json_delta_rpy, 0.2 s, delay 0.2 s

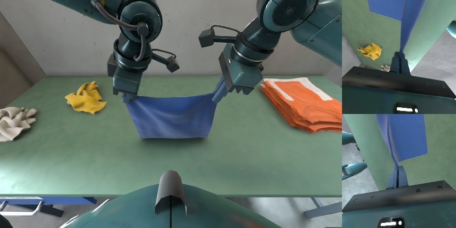R 402 -126 1064, 21 17 -96, 98 -3 21, 3. L 399 119 1060, 21 34 -92, -98 4 -21, 3. Base. Head 0 45. Camera 110 0 1287, 71 0 -71, 0 -100 0

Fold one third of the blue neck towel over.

{"right": {"position": {"x": -17.1, "y": -0.1, "z": -16.8}, "rotation": {"roll": 0.0, "pitch": 1.9, "yaw": 0.1}, "grip": 0.00}, "left": {"position": {"x": -17.2, "y": -0.1, "z": -16.8}, "rotation": {"roll": 0.0, "pitch": 1.5, "yaw": -0.1}, "grip": 0.00}}
